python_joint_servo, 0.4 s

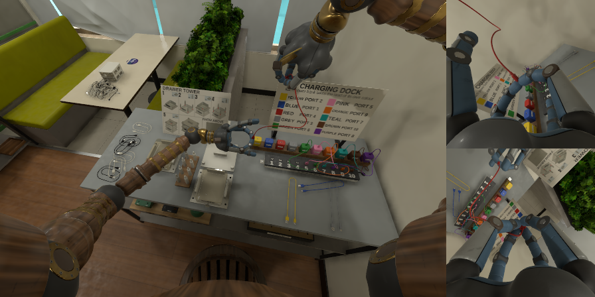R joints 58 98 -67 127 87 -91 80, 630 -212 556, 43 5 -90, 89 -19 42, 7, tips 0 -11 177, 15 -3 180, -2 15 178, -13 -1 178. L joints 42 39 -86 88 135 -57 -4, 593 -139 281, -17 -98 10, -99 17 -2, 0, tips 0 8 161, 115 0 177, 0 -8 162, -115 0 177. Torso joints 511. Base. Head 0 54. Camera 110 -2 886, 58 0 -81, 0 -100 0
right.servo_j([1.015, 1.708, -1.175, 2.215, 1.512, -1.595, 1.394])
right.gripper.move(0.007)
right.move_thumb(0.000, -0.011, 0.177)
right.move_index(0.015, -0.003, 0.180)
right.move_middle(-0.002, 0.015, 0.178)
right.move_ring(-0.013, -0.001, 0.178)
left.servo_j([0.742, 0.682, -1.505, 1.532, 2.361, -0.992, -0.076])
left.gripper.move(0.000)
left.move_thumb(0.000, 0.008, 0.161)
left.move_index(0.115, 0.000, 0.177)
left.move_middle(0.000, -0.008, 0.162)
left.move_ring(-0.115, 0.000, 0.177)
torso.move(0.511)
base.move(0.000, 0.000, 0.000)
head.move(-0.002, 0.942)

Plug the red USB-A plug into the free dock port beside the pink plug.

right.servo_j([1.114, 1.611, -1.347, 2.210, 1.472, -1.598, 1.094])
right.gripper.move(0.000)
right.move_index(0.006, 0.000, 0.175)
right.move_middle(0.000, 0.009, 0.175)
right.move_ring(-0.008, 0.000, 0.176)
left.servo_j([0.674, 0.696, -1.573, 1.641, 2.251, -0.745, 0.042])
left.move_thumb(0.000, -0.002, 0.153)
left.move_middle(0.000, 0.009, 0.148)
left.move_ring(-0.116, 0.000, 0.176)
base.move(0.000, 0.000, -0.001)
head.move(-0.001, 0.943)
